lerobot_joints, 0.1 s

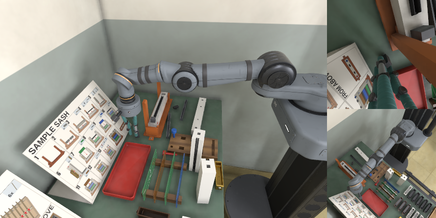R joints 2 -2 91 13 -27 91 45, 739 -9 799, 0 0 -100, -95 -31 0, 20. Torso joints 776. Base. Camera 478 600 1468, 14 -76 -64, -99 -15 -3
{"j1.pos": 2.1, "j2.pos": -1.8, "j3.pos": 90.6, "j4.pos": 13.1, "j5.pos": -27.0, "j6.pos": 90.8, "j7.pos": 44.9, "grip.pos": 15, "t1.pos": 776.1, "forward.pos": 0.0, "left.pos": 0.0, "turn_left.pos": 0.0}

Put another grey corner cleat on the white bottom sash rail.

{"j1.pos": 2.8, "j2.pos": -2.7, "j3.pos": 90.7, "j4.pos": 13.7, "j5.pos": -26.7, "j6.pos": 90.0, "j7.pos": 45.4, "grip.pos": 13, "t1.pos": 794.1, "forward.pos": 0.0, "left.pos": 0.1, "turn_left.pos": 0.0}
